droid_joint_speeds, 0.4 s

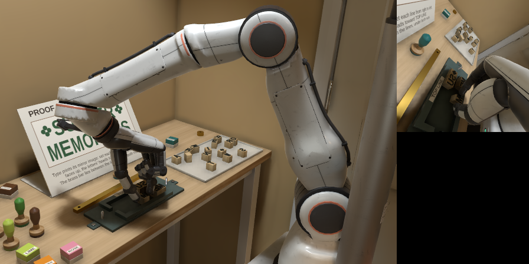R joints -31 18 101 -64 113 86, 474 125 42, -23 -4 -97, 0 -100 4, 11, tips 21 44 176, 22 90 178, 9 62 103, -14 58 93, -31 56 81. Torso joints 372. Base. Camera -209 731 571, 60 -71 -37, -75 -66 5

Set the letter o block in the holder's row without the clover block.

[0.04, -0.15, 0.04, -0.11, 0.03, -0.20, 0.79, 0.000, -0.027, 0.000, 0.001, 0.024, 0.000, 0.000, 0.000, 0.003, 0.000, 0.000, 0.000, 0.000, 0.000, 0.007, 0.000, 0.000, 0.000, 0.000]
